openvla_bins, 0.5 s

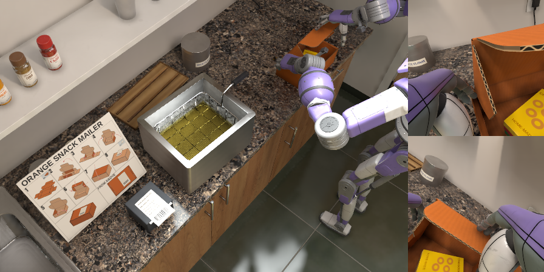R 493 -392 1583, -8 49 87, -74 -61 27, 96, tips 15 -12 123, 21 107 123, 4 108 124, -12 106 122. L 367 -274 1660, 28 24 93, 77 52 -37, 90, tips 16 7 123, 22 -98 125, 4 -98 125, -12 -99 122. Base. Camera 2234, -1 -55 -83

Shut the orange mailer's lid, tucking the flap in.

138 144 137 85 167 102 255 128 128 128 129 128 129 128 127 129 128 128 128 128 128 128 128 128 128 230 128 128 128 128 128 128 128 128 128 128 128 128 128 128 128
